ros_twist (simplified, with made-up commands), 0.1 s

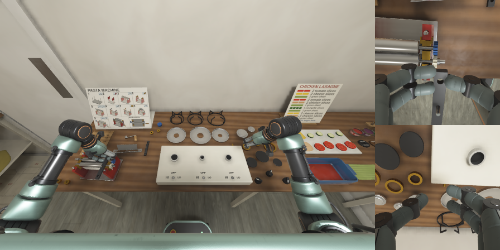R 485 -330 195, 31 3 -95, -12 99 0, 24, tips 0 -21 146, 12 20 147, -12 20 147. L 415 404 164, 1 1 -100, -5 -100 -1, 10, tips 0 17 129, 12 -10 131, -12 -10 131. Base. Head 0 49. Camera 124 1 758, 66 0 -75, 0 -100 0

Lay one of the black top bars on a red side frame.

right_twist: {linear: {x: 0.019, y: -0.001, z: -0.009}, angular: {x: 0.00, y: 0.00, z: 0.00}}
right_gripper: {position: 0.024}
right_thumb: {thumb_x: 0.000, thumb_y: 0.000, thumb_z: 0.000}
right_index: {index_x: 0.000, index_y: 0.000, index_z: 0.000}
right_middle: {middle_x: 0.000, middle_y: 0.000, middle_z: 0.000}
left_twist: {linear: {x: 0.018, y: 0.000, z: -0.007}, angular: {x: 0.00, y: 0.00, z: 0.00}}
left_gripper: {position: 0.000}
left_thumb: {thumb_x: 0.000, thumb_y: 0.000, thumb_z: 0.000}
left_index: {index_x: 0.000, index_y: 0.000, index_z: 0.000}
left_middle: {middle_x: 0.000, middle_y: 0.000, middle_z: 0.000}
cmd_vel: {linear: {x: 0.099, y: -0.007}, angular: {z: 0.00}}
head: {pan: 0.00, tilt: 0.00}
